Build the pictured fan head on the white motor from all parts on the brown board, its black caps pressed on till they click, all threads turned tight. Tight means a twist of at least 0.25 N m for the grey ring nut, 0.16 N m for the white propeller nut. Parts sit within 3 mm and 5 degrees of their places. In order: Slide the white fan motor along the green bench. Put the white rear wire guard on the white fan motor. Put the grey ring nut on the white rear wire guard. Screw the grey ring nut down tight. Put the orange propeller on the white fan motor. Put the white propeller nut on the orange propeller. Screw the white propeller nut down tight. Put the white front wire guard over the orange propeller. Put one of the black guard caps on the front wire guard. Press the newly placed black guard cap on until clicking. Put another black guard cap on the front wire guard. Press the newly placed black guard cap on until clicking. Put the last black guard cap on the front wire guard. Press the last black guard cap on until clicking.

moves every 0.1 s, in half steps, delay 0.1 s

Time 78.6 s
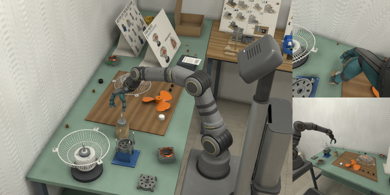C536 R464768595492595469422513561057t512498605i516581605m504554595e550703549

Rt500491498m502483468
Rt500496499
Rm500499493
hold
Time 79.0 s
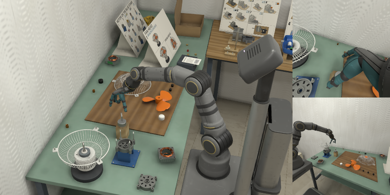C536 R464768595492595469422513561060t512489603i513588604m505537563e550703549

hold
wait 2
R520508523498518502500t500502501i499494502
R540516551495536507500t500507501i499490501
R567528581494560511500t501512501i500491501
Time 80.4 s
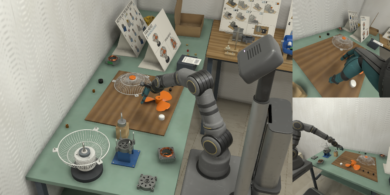C536 R498784638449586503517507598041t513501605i513574606m505536562e549703549

R592546616514590514500t500503500
R589546612518590512500t501510501i501490500m500500499
R582548605518584510500t500500499i500501500m500501500
R563560586517570506500t500503500i500497500m500501500
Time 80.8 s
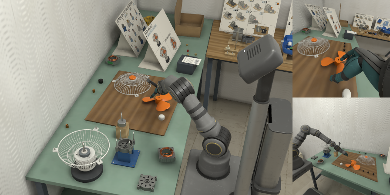C536 R514792658453581536565503576034t513507605i513569606m505537562e529718552

R544572564514552502500t500497499i500505499m500500501
R524580537508530501500t500499500
R511576517
R503552504502504500500
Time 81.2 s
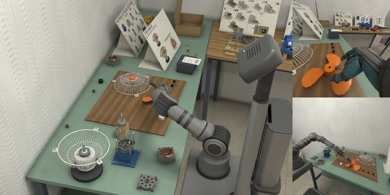C536 R520805667462578551581501559038t513505605i513574605m505537563e518736556

R500526500
hold
hold
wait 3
R497508519500494500500
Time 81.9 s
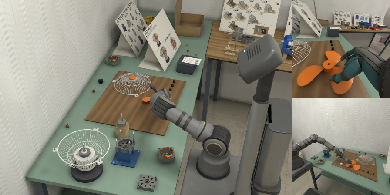C536 R520808667463577551581500559038t513504605i513574605m505537563e517739556

R495516535500488500500
R491524548500486500500
R488526544500488500500t500502500i500496501
R485528537500492500500t500504500i500493501
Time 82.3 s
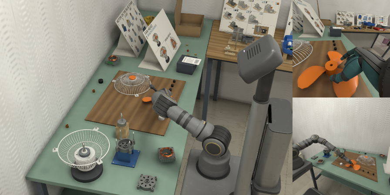C536 R519811673460577549577500564038t513504605i513574605m505537563e520741563

R486528526i500494500
R490522516t500503500
Rt500503500i500495500
Rt500503500i500495500
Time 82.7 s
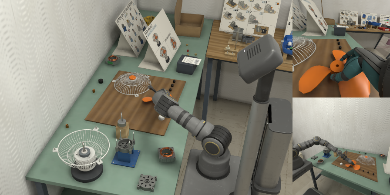C536 R517815677459578548576500565031t513508605i513567605m505537563e521745566

Rt500504500i500495500
Rt500504500i500495500
R498498500t500504500i500495500
Rt500501500i499500500
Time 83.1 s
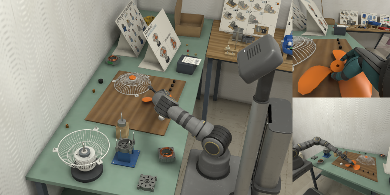C536 R517815677459577548576500566024t513512605i513562606m505537563e521745567

R498494500t500507499i500493499m500500499
R500474500t501514498i502486497m500500497
R500448500t501520496i503480494
R500418500m500500497
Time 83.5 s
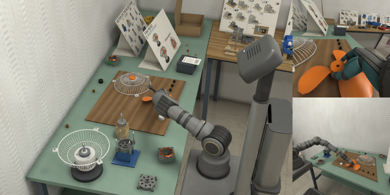C536 R517812678459578548575500566022t513514605i513560605m505537560e521743566

R500400498t501521495i502480494m500500497
R494392489500496500500
R482396474500490500500i502481495m500500497
R460408447500480500500
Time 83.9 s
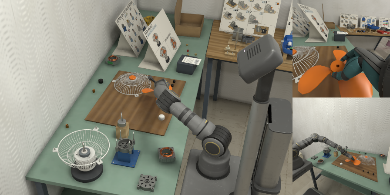C536 R516794676457577547574500567022t513514604i513560605m505537557e523732561

R440426420500472500500
R424442396500464500500t502520496i502480494m500500498
R416450385500460500500
R414456381498456500500
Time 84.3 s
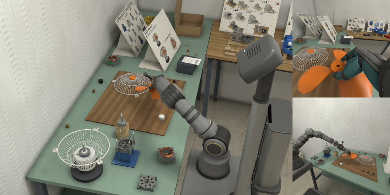C536 R504783660449577538560500580022t513514604i512560605m505537555e528717549

R412458382498456500500m500501498
R412458382498456500500
R410458382500456500500
R410460380500452500500
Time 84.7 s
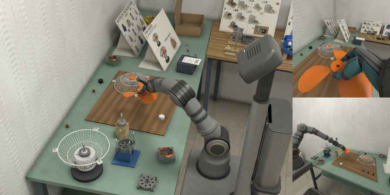C536 R489775639441577524537500593022t513514604i512560605m505538553e536707537

R410462380500448500500
R412464380498444500500
R412470380498440500500
R412472380498434500500
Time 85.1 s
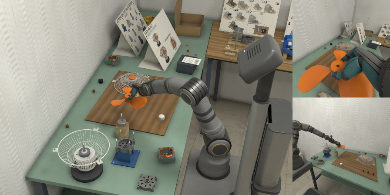C536 R473770617437577504506500600022t513514604i512560605m505538553e548701534

R414474381500430500500
R414474383500426500500e537494535
R416478385500424500500e515502530
R417484387498420502500e494508531
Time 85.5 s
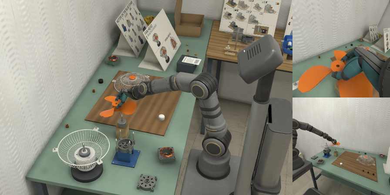C536 R459766596442578478465500594022t513514605i512560605m505538553e555699540

R420488395498420502500
R425494402498418502500
R430498407498420502500
R432502411498420502500t500520495
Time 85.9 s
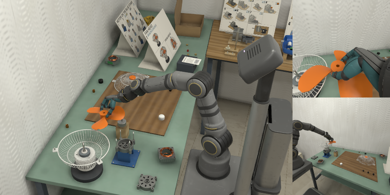C536 R447765577459578453425500566022t513514605i512560605m505538553e550702546

R435504413498420502500
R435506413498420502500
R434506411498420500500
R435508415498424500500
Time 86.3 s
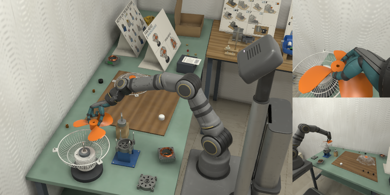C536 R436766561485578439403500524022t512514604i512560605m505538553e538711553

R439510418498428500500
R454520436498444500500
R471528456498460500500
R487524478
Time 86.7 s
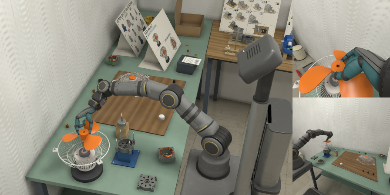C536 R429769549508577437401501488022t512514604i512560605m505538553e523727556

R495514491
hold
hold
hold
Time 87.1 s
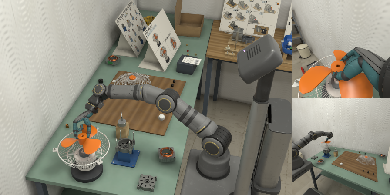C536 R428771547510577437401500485022t512514604i512560605m505538553e522729556

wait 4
R500496502
hold
hold
hold
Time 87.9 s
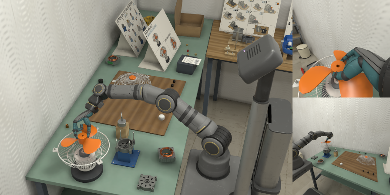C536 R428770548510577437401500485022t512514604i512560605m505538553e522729556

R500500500500498500500
R498500500498496500500
R496502501496492501500
R496506503
R498510502
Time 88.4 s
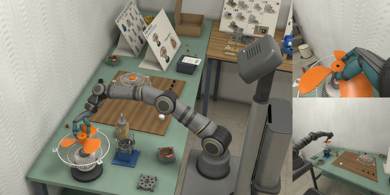C536 R427771548512576436402500481022t512514604i512560605m505538553e520733557

R500512500
R502512500
R502512500
R500512502
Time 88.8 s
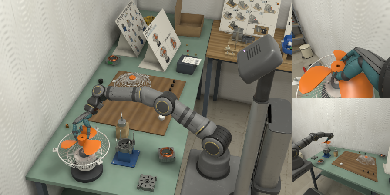C536 R427773548512576436402500481022t512514604i512560605m505538553e520733557

R500512502
R500512500
R500512500
R500512500
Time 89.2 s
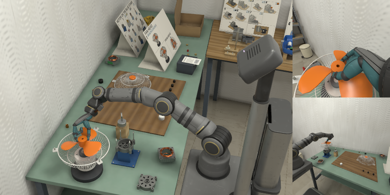C536 R427776548512576436402500481022t512514604i512560605m505538553e520734557

R500512502
R500512502
R502512502
R502512500
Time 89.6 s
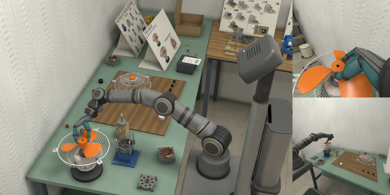C536 R427778548512576436402500481022t512514604i512560605m505538553e520735558

R500512500
R500512500
R500512500
R500512502
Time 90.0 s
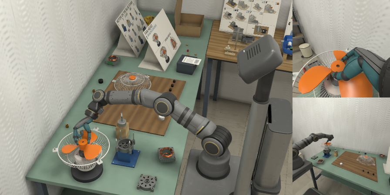C536 R427780547512576436402500481022t512514604i512560605m505538553e520735558

R500512502
R500512502
R500512500
R500512500
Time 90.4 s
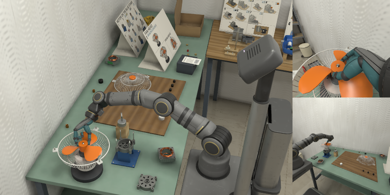C536 R427783548512576436402500481022t512514604i512560605m505538553e519736558

hold
R500504502
hold
hold
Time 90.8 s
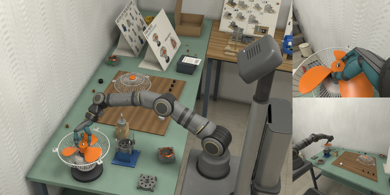C536 R427784548512576436402500481022t512514604i512560605m505538553e519736558

hold
Rt500511498i502488497
Rt500501500i500499500
Rt500499500i500501500
Rt500499500i500502500
Rt500499500i500502500
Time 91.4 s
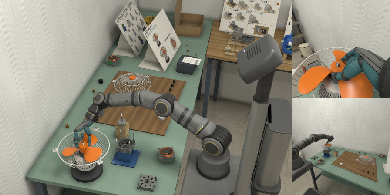C536 R427784548512576436402500481025t512512604i512562605m505538553e519736558

Rt500498500i500502500
Rt500493500i500508500m500499503
Rt501493500i501509500m500499506
Rt501497500m500498506
Rm500500505
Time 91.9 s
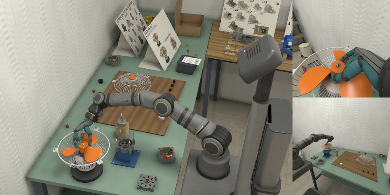C536 R427784548512576436402500481035t512506604i512570605m505537557e519736558

Rt500501500m500500504
hold
hold
R499480510
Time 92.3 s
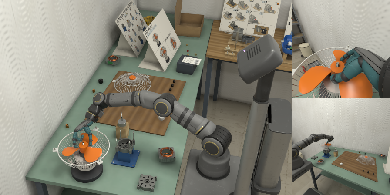C536 R427784548512576436402500481035t513506604i513572605m505536562e519736558

R499458520m500500501
R504430530502502502500
R516418540504502501500t500502500i500498500
R546434562510508503500t500505500i500496500
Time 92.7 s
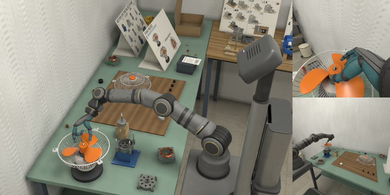C536 R428774552511577437402500482034t513507604i513572605m505536562e520735559

R574462588516512502500t500502500i500498500
R596486605521516503500t500506500i500495500m500500499
R605494612523516503500t500499500i500501500m500501500
R605498612522516501500t500499500i500501500
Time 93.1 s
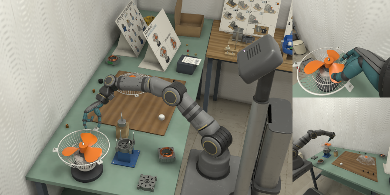C536 R442770569505583445400499490028t513511604i513568605m505536562e533720562

R605500612524516500500
R605504610524516498500
R607508610524516498500
R608514605522516499500
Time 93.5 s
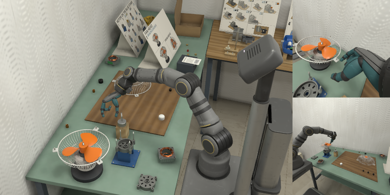C536 R460771588499590457400499500031t513509604i513569605m505537563e544712562

R610520603522516499500
R612526601522516497500
R614530599522516497500
R613534595521516495500
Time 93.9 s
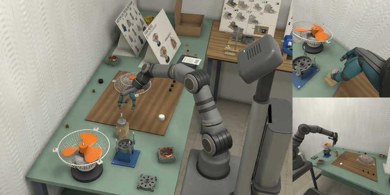C536 R479775607496595470401499510031t513509604i513569605m505537563e553708562

R613538593521516495500
R614544588521516495500
R614548588521516495500
R614548586521516495500
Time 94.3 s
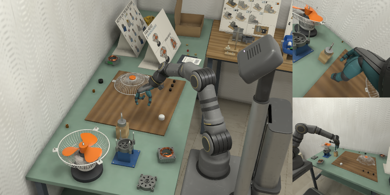C536 R499782623496598483402499520031t513509604i513569605m505537563e559708564

R613550584521514495500
R611554581521514493500
R602560576519514493500
R582572561515512494500
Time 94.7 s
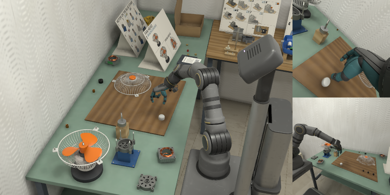C536 R519792638498600495404500528031t513509604i513569605m505537563e564710568

R559580544510508497500
R532580524
R512570510504502499500
R500546502
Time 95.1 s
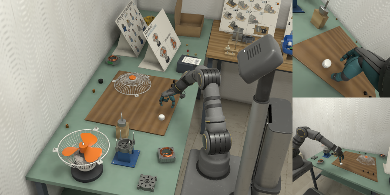C536 R527805644499600499405500532031t513509604i513569605m505537563e566715575

hold
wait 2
R500498500
hold
hold
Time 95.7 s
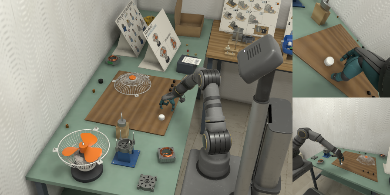C536 R526808644499600500405499532031t513509604i513569605m505537563e566716576

R483512494
R468526487500500498500
R457538482
R459542484t500503500i500497500
R472544488t500505500i500495500
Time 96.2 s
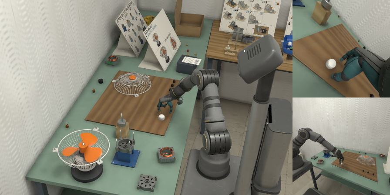C536 R521812642500600500405500532031t513509604i513569605m505537563e564718577

R485544494t500505500i500495500
R495530497t500505500i500495500
Rt500504500i500495500
R500504500t500504500i500495500
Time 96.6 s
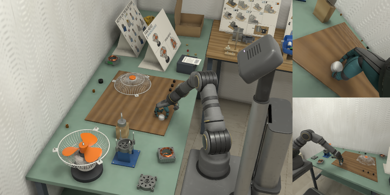C536 R519819641500600500405500532022t513515604i513563605m505537563e564721580

Rt500504500i500495500
Rt500500499i500499500
Rt501507499i501492498m500499499
Rt501514497i502485496m500500497
